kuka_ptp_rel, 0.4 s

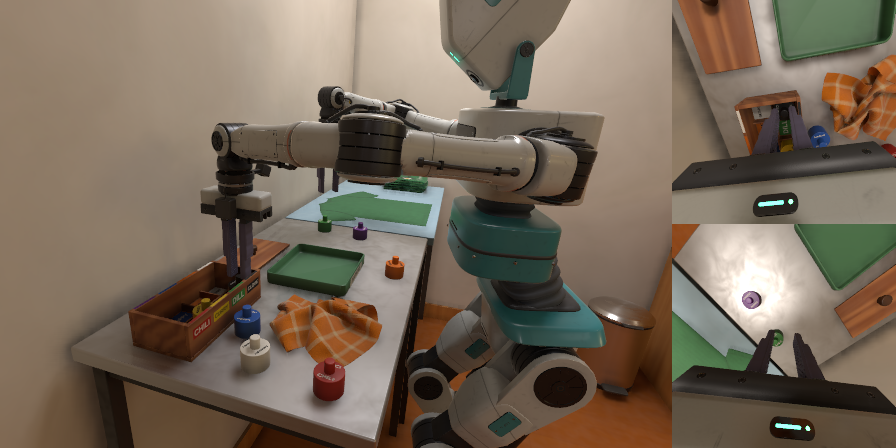R joints 103 45 -89 96 -80 99 -71, 476 -226 158, 0 0 -100, 84 54 0, 35. L joints 96 28 -100 65 -82 86 -64, 586 207 70, 0 0 -100, -98 18 0, 20. Torso joints 293. Base. Camera 310 847 396, 12 -94 -31, -99 -14 4

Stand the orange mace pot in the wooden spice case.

R: PTP_REL {A1 -0.01, A2 -0.08, A3 -0.01, A4 -0.11, A5 0.00, A6 0.02, A7 -0.03}
L: PTP_REL {A1 4.27, A2 3.44, A3 1.72, A4 13.95, A5 1.51, A6 3.04, A7 10.55}
L: GRIP(25.6)
